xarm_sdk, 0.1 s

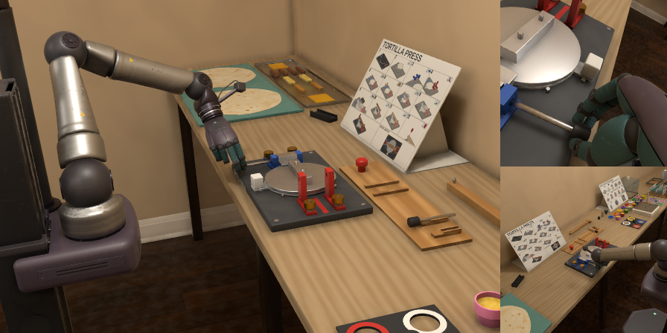R 443 179 47, 26 0 -96, 0 -100 0, 15, tips 13 31 124, 23 61 126, 5 62 125, -10 43 56, -22 42 51. Base. Camera 122 -1322 682, 21 90 -39, 96 -25 -7
arm.set_servo_cartesian([443.0, 179.0, 46.5, -180.0, -15.3, 0.0])
arm.set_gripper_position(136)
arm.move_thumb(13.5, 31.1, 124.1)
arm.move_index(22.6, 61.2, 125.6)
arm.move_middle(5.5, 61.6, 125.1)
arm.move_ring(-10.0, 42.9, 56.3)
arm.move_little(-21.9, 41.8, 50.9)
base.move(0.0, 0.0, 0.0)

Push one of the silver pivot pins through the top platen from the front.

arm.set_servo_cartesian([452.4, 179.3, 47.2, -179.7, -15.6, 0.0])
arm.set_gripper_position(5)
arm.move_thumb(18.1, 63.6, 110.2)
arm.move_index(20.5, 43.4, 118.8)
arm.move_middle(5.2, 46.9, 118.7)
arm.move_ring(-10.1, 43.1, 56.3)
arm.move_little(-21.6, 41.8, 50.8)
base.move(0.2, -0.1, 0.0)
